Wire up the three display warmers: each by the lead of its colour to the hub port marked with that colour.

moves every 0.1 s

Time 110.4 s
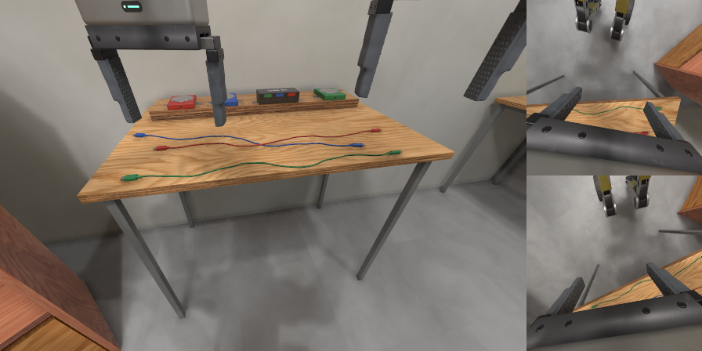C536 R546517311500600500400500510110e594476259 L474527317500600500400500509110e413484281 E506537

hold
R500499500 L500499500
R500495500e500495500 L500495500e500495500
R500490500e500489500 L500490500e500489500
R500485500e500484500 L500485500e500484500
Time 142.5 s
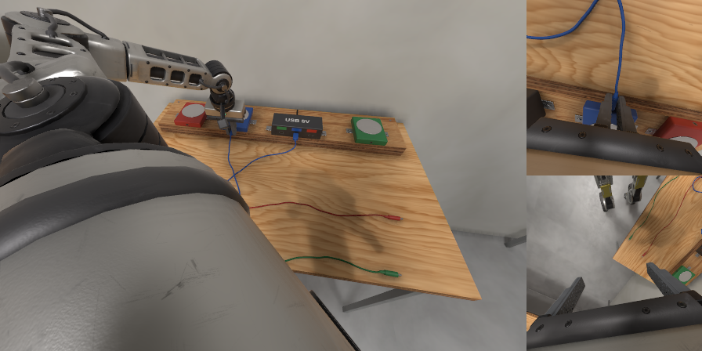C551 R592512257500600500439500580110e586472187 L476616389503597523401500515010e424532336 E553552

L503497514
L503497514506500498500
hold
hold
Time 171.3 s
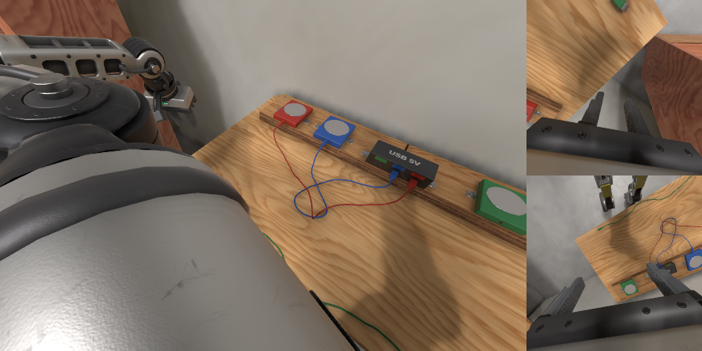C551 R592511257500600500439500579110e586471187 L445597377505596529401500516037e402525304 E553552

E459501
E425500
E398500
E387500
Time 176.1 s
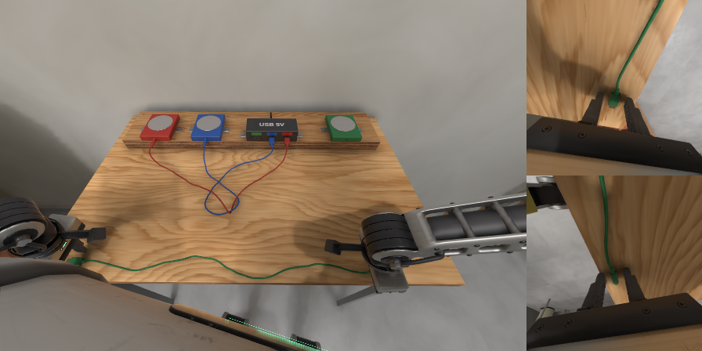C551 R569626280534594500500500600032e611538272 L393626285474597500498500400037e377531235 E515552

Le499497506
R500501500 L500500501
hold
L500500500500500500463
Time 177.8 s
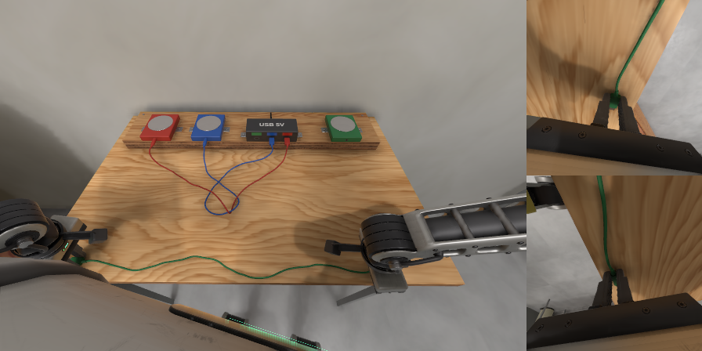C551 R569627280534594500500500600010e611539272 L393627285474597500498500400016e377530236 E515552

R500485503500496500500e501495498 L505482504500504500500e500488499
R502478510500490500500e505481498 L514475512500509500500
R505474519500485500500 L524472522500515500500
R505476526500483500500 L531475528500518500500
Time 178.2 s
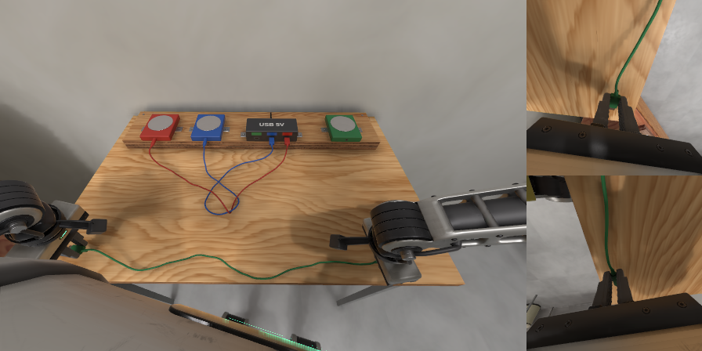C551 R570618285534594505486500599010e613531271 L399617291474597504484500401016e377526238 E515552

R505481531500482500500 L535481530500518500500
R507486534500482500500 L537486533501518500500
R507490535500482500500 L538489534501518500500
R507492536501482500500 L538491533500518500500
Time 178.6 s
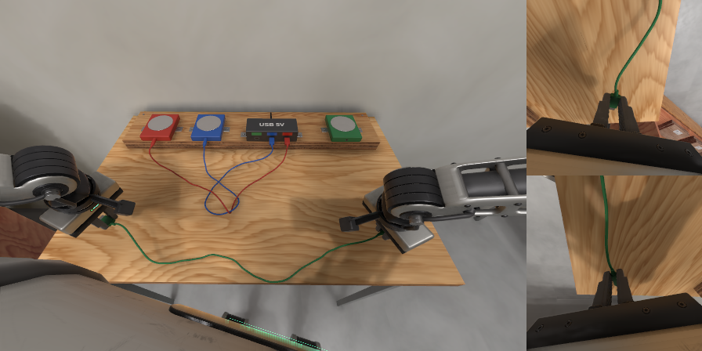C551 R572611299531594514459500591010e614524270 L415610305476596512457501410016e376529257 E515552

R507494537501482500500 L538493533500518500500
R507496537500482500500 L539495533501518500500
R506497537500481500500 L539496534501517500500
R506498537501481500500e496494503 L539496534501518500500e521502546
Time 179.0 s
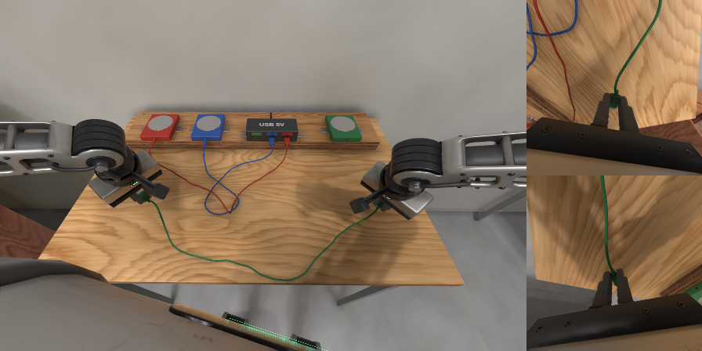C551 R575609316526594522435500576010e614521270 L432607320480596518434501425016e382532279 E515552

R507499536501482500500 L539497533501518500500e524499544
R507500536500482499500 L538498533500518500500
R507501536500482499500 L539500533500518500500
R506502536501482500500 L539500533501518500500
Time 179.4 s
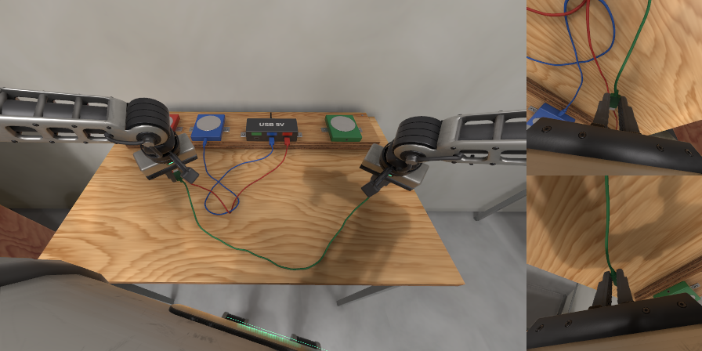C551 R578609332520594529417500556010e612521272 L450606335485596523416500446016e393532297 E515552

R506502535501482500500 L539500533501518500500
R506503535500481500500 L539501533501518500500
R506504536500481500500 L539502533501518500500
R506505536501482500500 L539503532500518500500
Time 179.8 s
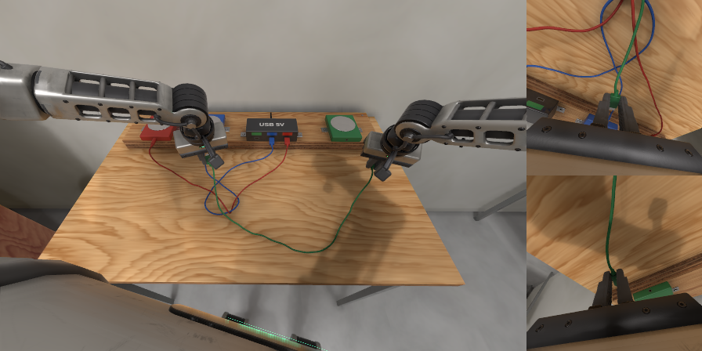C551 R581610346512594533406500534010e609524276 L465607348491596527405500468016e407533310 E515552

R506505534501482500500 L539504532500517500500
R505505531500483500500 L535505529501516500500e532502517
R505505527500486499500 L529504524501514500500e527499513
R503504518501490499500 L520503517501510500500e519502508
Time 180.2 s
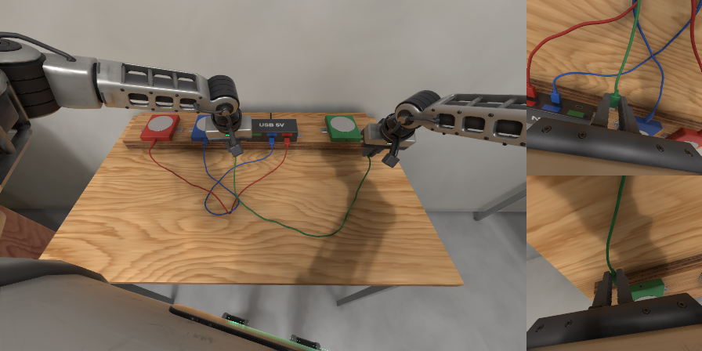C551 R583613362502594535400500507010e603531281 L483609362499596529400500495016e421534318 E515552

R502503510501494500500 L512502510500506500500e511504504
R501500505500497500500 L506501504e505500502
hold
hold
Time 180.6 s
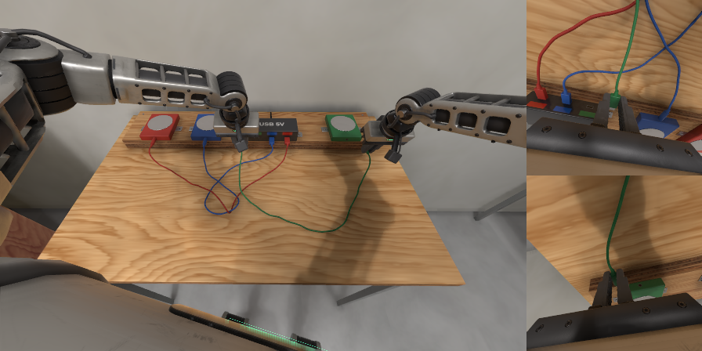C551 R584613365500594535400500501010e602533282 L486609365500596529400500501016e424534319 E515552

hold
hold
R496501500 L504501500
R491501501 L510502501
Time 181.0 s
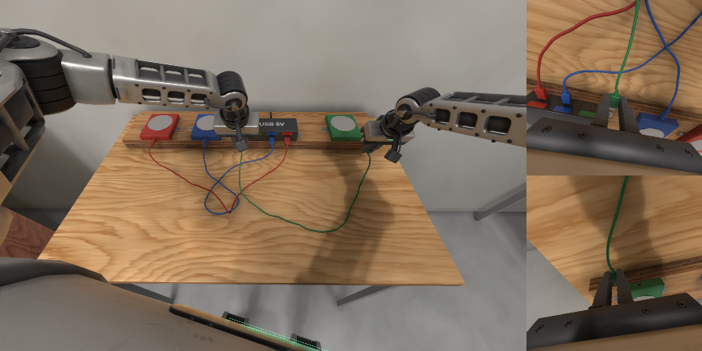C551 R583613365500594535400500501010e601533282 L487609365500596529400500501016e425534319 E515552

R486502502 L516504502
R483502503 L519507503
R481503505 L519509506
R483504506 L516509509
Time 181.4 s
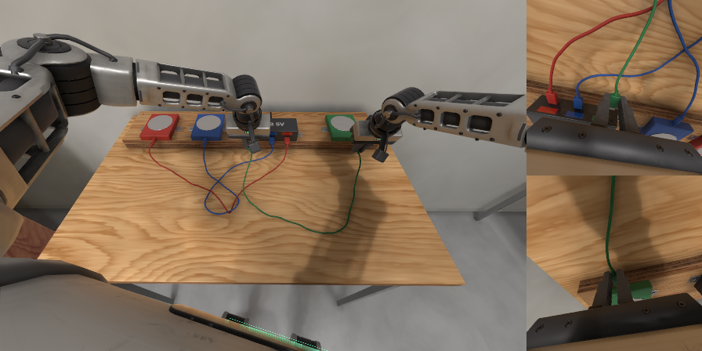C551 R576614366500594535400500501010e597534284 L494612367500596529400500500016e433536322 E515552

R488503508 L511506510
R494501509 L505503509
R498500507 L502501508
R500500506 L501500507
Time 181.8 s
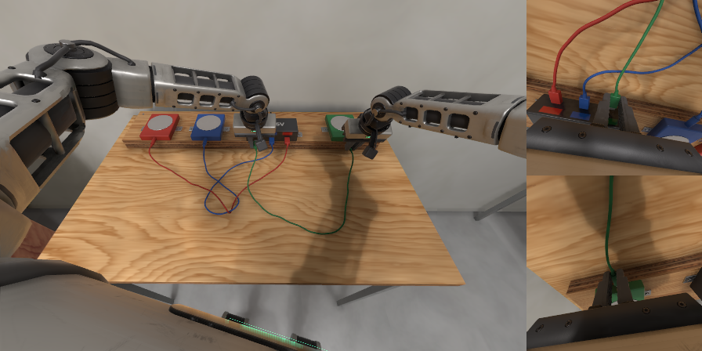C551 R572615369500594535400500501010e593536287 L497614370500596529400500500016e437538322 E515552

R501501506 L500500507
R500500507 L500500506
R500499508501500500500 L499500507501500500500
R500498511 L500499509
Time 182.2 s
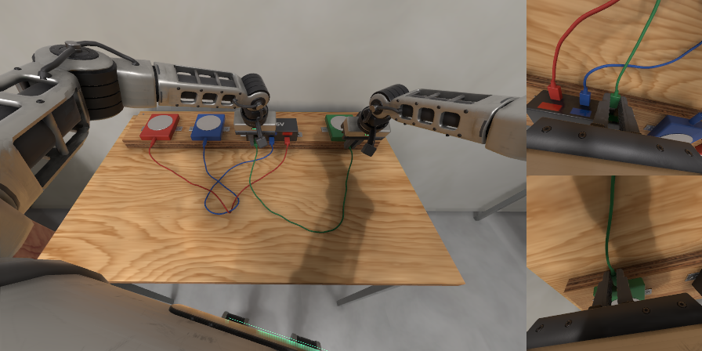C551 R573615372500594535400500501010e590537288 L498614373500596529400500501016e439538323 E515552

R501498514502500500500 L500499512502500500500
R501497516503500500500 L500499514
R501497514 L500499514
R501497513 L500499511
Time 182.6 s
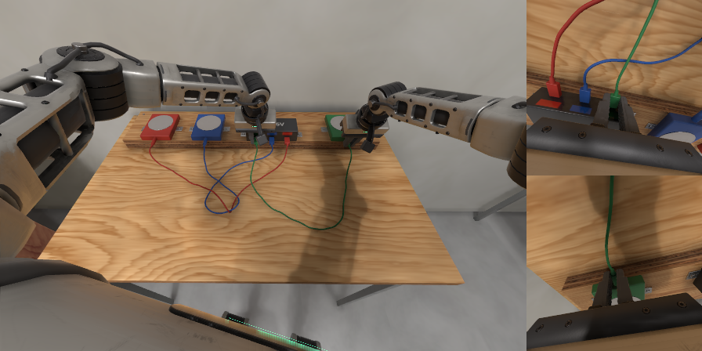C551 R573615375500594533400500500010e587539290 L498614376500596528400500501016e440539324 E515552

R501497513505500500500
hold
hold
R501498508 L500499506
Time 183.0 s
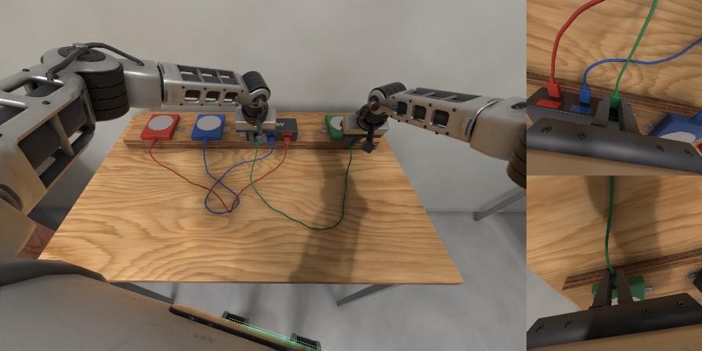C551 R573615375500594534400500500010e587539290 L498614376500596528400499501016e441539324 E515552

R501499503504500500527 L500500502503500499522
R501500502
L499500502502499500500
hold
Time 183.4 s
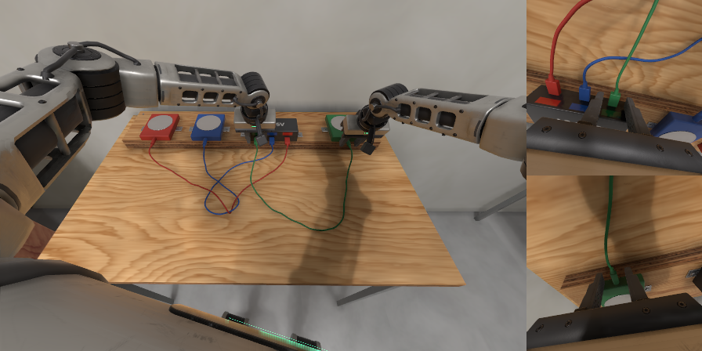C551 R573615374500593537400500500037e589538288 L498614375500595530400500501038e439538323 E515552

R500498499 L500499499
R500492498 L500493498
R500484495 L500485495
R500473490e515475494 L500474489
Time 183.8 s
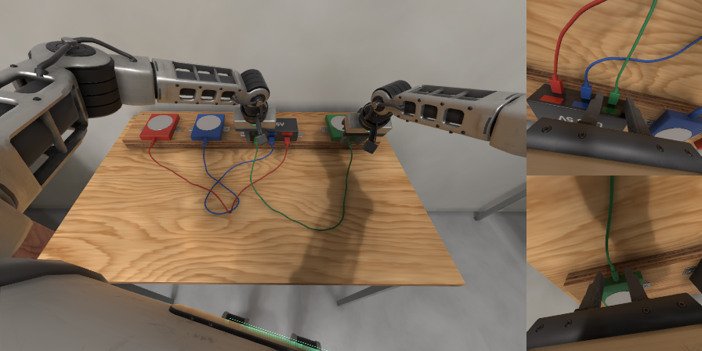C551 R573612373500593537400500500037e592535288 L497610374500595531400500500038e438536323 E515552

R500466485 L500466483
R500468481 L500468480
R500475480 L500476479
R500486483 L500486483
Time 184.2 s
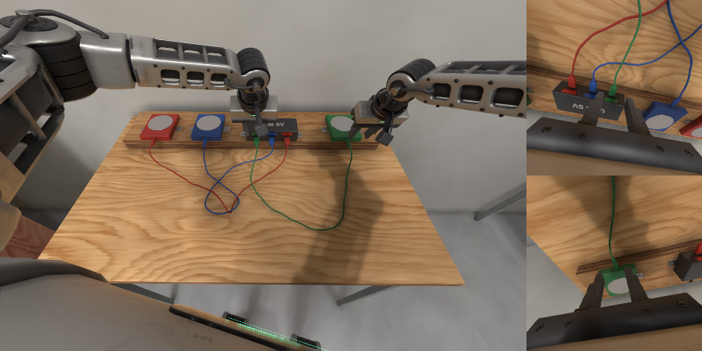C551 R573598365500593538400500500037e600523283 L498597366500595531400500500038e432529322 E515552

R499495488 L499495488
R500500494 L500499494
R500500499
hold
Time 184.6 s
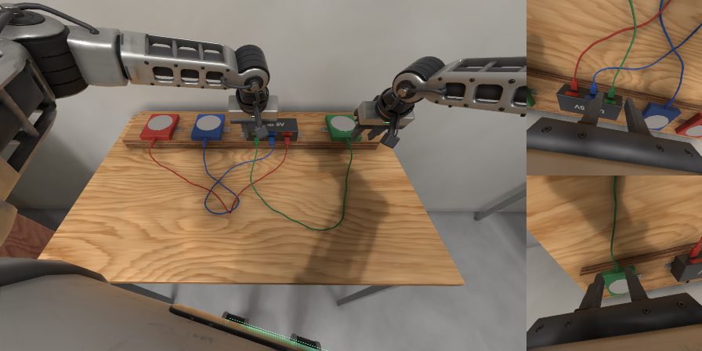C551 R573597362500593537400500500037e603521281 L497596363500595531400500500038e431528322 E515552

hold
hold
hold
hold
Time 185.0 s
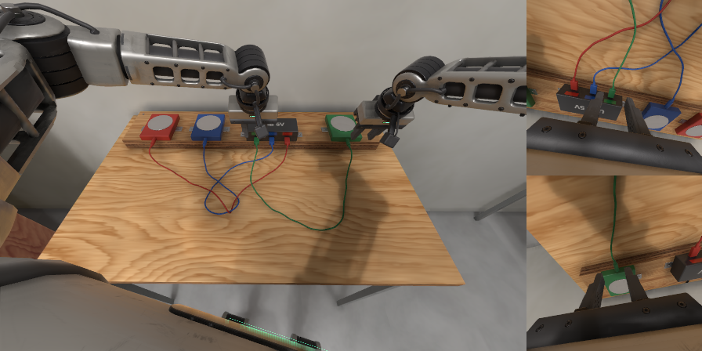C551 R573597362500593537400500500037e602521281 L497596363500595531400500500038e431529322 E515552

hold
hold
hold
hold
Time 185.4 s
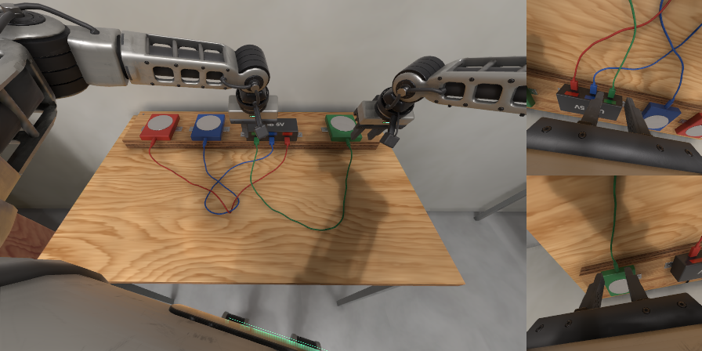C551 R573597362500593537400500500037e602521281 L497596363500595531400500500038e431529322 E515552

done
